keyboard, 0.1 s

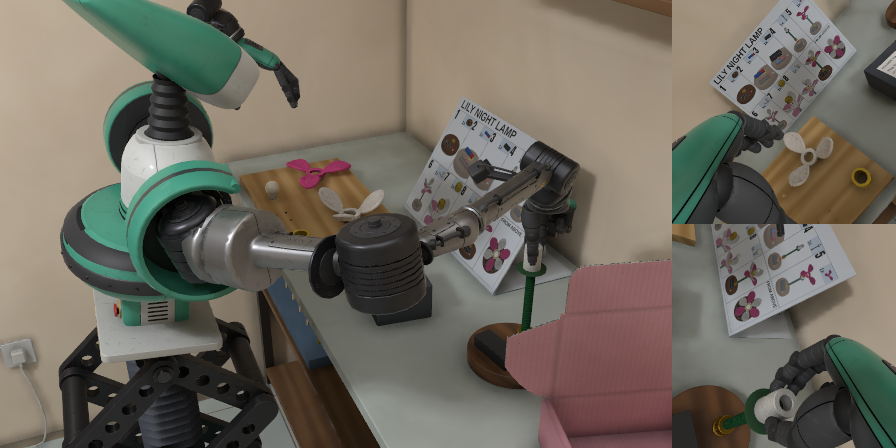R 298 633 1057, -1 100 -1, 32 1 95, 20, tips 14 28 124, 24 63 125, 7 64 124, -10 41 61, -21 40 55. L -166 512 1486, 0 100 -1, -100 0 -5, 96, tips 15 12 123, 21 -106 124, 4 -106 125, -13 -107 122, -28 -104 102. Base. Camera 1649, -2 47 88, 100 4 0

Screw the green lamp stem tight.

R> f1 s1 e9 x15 thumb 0 1 0 ring 0 1 -1
